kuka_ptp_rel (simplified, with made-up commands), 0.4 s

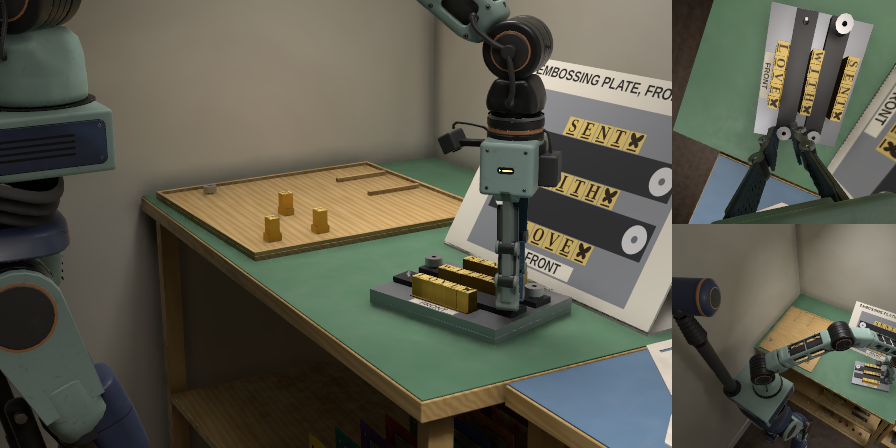R joints 46 63 -4 65 4 52 -3, 454 -472 54, 0 0 -100, 74 67 0, 21. Torso joints 413. Base. Camera -291 -1476 498, 44 85 -28, 89 -46 -2

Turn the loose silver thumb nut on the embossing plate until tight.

PTP_REL {A1 -5.54, A2 0.94, A3 -10.67, A4 0.00, A5 11.90, A6 1.04, A7 44.57}
GRIP(0.3)
